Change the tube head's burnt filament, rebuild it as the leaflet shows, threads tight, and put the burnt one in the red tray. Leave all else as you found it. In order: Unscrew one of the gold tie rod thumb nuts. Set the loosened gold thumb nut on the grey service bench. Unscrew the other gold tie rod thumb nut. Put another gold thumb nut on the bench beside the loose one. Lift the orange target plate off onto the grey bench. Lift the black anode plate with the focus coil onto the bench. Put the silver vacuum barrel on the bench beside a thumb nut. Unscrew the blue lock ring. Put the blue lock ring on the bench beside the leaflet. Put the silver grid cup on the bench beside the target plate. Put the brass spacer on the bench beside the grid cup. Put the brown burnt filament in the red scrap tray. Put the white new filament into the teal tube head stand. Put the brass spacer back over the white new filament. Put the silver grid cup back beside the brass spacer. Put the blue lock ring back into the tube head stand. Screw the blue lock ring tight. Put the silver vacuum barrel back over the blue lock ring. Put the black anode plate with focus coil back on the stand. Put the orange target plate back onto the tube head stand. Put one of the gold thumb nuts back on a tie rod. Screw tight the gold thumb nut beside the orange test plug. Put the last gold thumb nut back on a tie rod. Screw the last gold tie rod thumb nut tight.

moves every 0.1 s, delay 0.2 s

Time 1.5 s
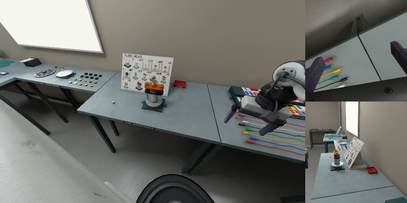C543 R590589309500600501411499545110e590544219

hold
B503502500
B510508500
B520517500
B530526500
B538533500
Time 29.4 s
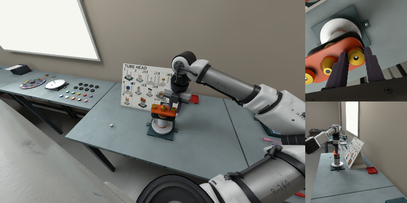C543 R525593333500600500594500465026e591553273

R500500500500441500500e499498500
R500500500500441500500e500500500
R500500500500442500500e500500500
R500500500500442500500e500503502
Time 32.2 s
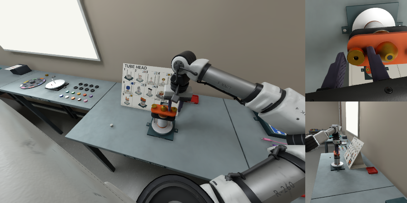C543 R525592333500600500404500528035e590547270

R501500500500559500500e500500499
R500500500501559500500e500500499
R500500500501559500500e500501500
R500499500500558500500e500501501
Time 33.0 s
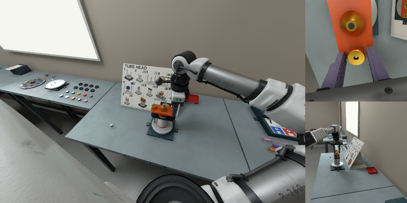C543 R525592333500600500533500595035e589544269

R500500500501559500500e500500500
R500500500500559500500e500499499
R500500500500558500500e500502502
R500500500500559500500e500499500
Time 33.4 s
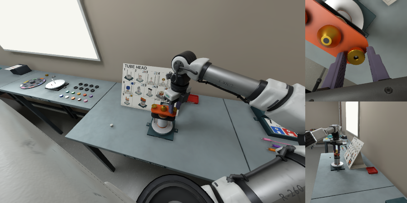C543 R525592333500600500591500542035e589544269

R500500500501559500500e500501500
R500500500500559500500e500500500
R500500500500558500500e499499500
R500500500500559500500e500501501
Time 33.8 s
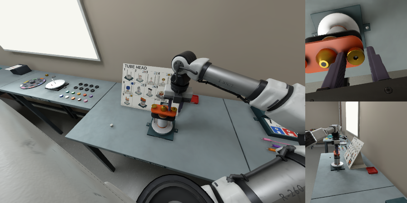C543 R525592333500600500593500463035e589545269

R500500500500559499500e500499500
R500500500500559500500e500500501
R500500500500559500500e498494498
R500500500501555500500e500499499
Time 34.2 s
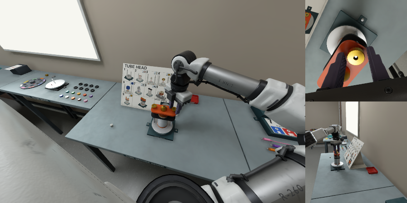C543 R525592333500600500537500407035e589544269

R500500500500536500500
R500500500500515500500
hold
hold
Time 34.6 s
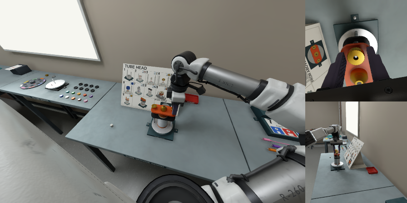C543 R525592333500600500486500401035e589544269

R500500500500499500465
R500500500500498500500
R500500500500495500500
R499500500500490500500e502508504
R499500500500473500500
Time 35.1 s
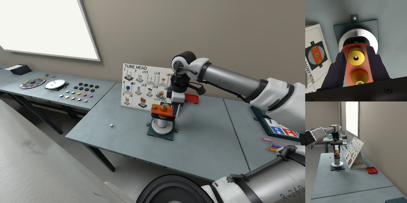C543 R525592333500600500487500401035e589544269

R499500500500455500500
R499500500499444500500
R499500500499442500500e503514507
R499499500499441500500e502507503
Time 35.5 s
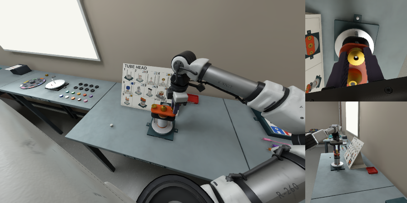C543 R525592333500600500530500405026e590551272

R499499500499441500500e500499500
R500499500499441500500e500502502
R500499499499442500500e500501501
R500499499499442500500e500498499
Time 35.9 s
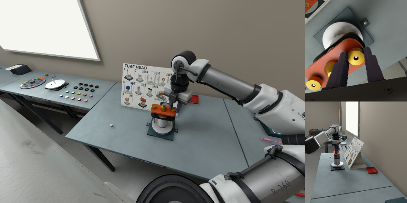C543 R525592333500600500590500456026e591553273

R500499499499441500500e499498500
R500499499499441500500e499496499
R500499500499441500500e500502502
R500498500500442500500e499498500
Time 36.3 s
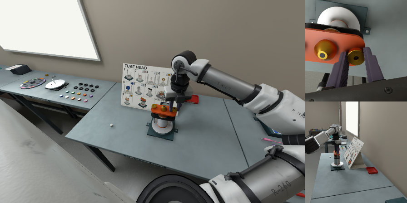C543 R525592333500600500597500524026e591552273

R500498500500442500500e500501501
R500498500500442500500e499497500
R500498500499441500500e499496500
R500498500499441500500e499498501
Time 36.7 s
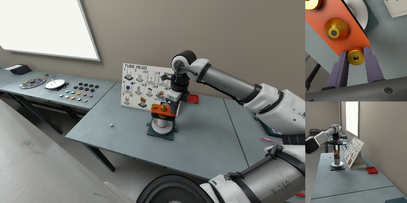C543 R525592333500600500550500587026e591552273

R500498500500441500500e500500500
R500498500500442500500e500502502
R500498500500442500500e499498500
R500498500500441500500e500503502
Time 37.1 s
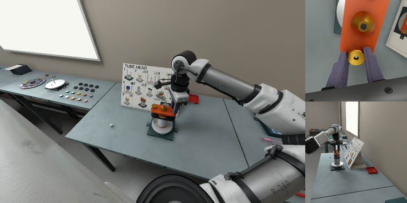C543 R525592333500600500462500593025e591553273

R500497500500441500500e499498500
R500497500499441500500e499499502
R500498500499442499500e499496500
R500500500500442500500
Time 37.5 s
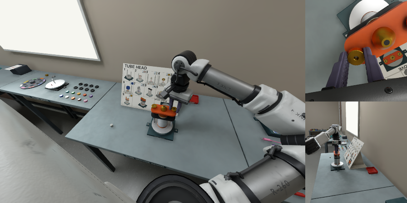C543 R525591333500600500407499537025e591552273

R500500500500445500500e501509504
R500500500500464500500
R500500500500485499500
hold
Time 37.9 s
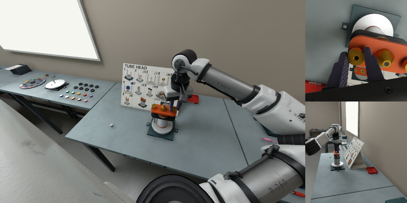C543 R525591333500600500407500462025e591555274

hold
R500490500500501500500
R502480499500504500500
R513478497500518500500e500482485
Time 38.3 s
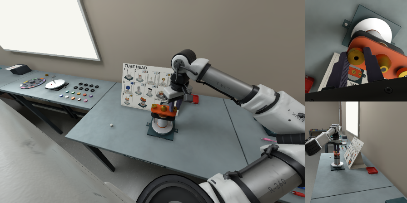C543 R525591333500600500410500457025e591555275

R525486494500534500500e503481471
R538496492500547500500e506484460
R544506490500554500500e506489455
R546515490500558500500e505491455
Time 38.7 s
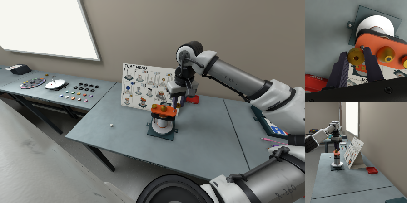C543 R532584332500600500401500487025e592548265

R544521490500559500500e503493458
R541525490501558500500e501494462
R539529491501558500500e501500467
R537532491500558499500e505512475
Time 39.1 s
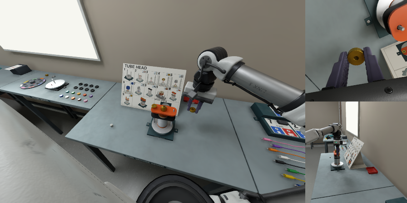C543 R547589329500600500416500554025e593546252

R536534492500559499500e505514480
R534536493500559500500e502507481
R532537493501559500500e499501482
R530538493501558499500
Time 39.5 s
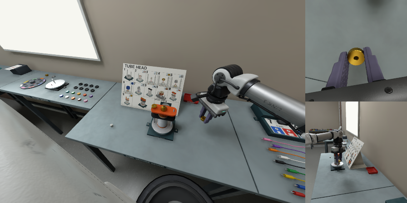C543 R563602326500600500480500598025e595549241

R529539493500558499500
R528540494500558499500
R525540495500556500500
R519535496501543499500
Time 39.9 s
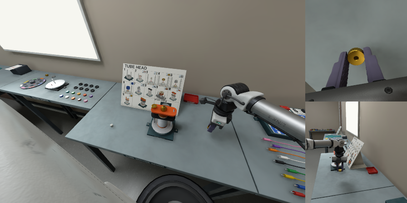C543 R577619323500600500565500576025e595550235

R512528497501528499500
R505518498500514500500
R502511500
R500505501
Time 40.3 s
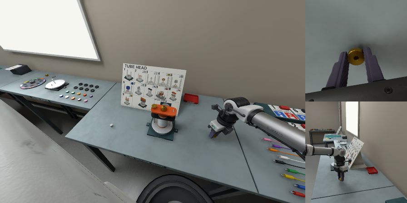C543 R583632322500600500594500534025e596552234

hold
hold
R500500500500500500500
hold
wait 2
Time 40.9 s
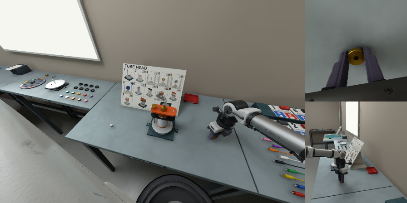C543 R584634322500600500596500529025e596553235

R500500500500500500512
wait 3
R500496500
R499487500500499500500
R496475500500503500500e497492496
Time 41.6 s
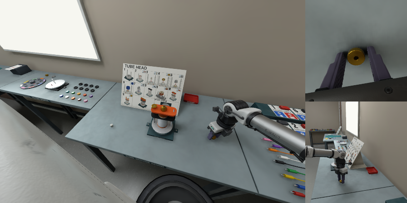C543 R584634322500600500596500529037e596553234

R488465502500513500500e498495498
R479460505500522500500e499496502
R469459508500528500500e500496508
R462460509500531499500e501499515
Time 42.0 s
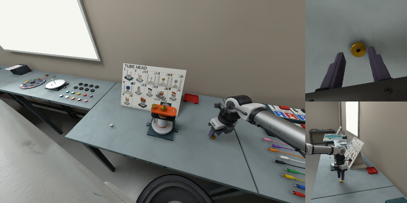C543 R581623322500600500598500519037e595551234

R457461510500532499500e499493520
R454464511500532500500e499493524
R453466512500532500500e499494529
R451469512500532501500e498494532
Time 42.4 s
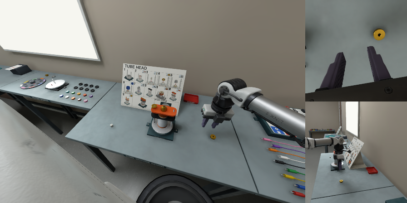C543 R566607325501600500597499477037e595548241

R451470512500532501500e494488534
R449472512500532500500e492487537
R448475512500532500500e491493542
R447478513500532500500e488493545
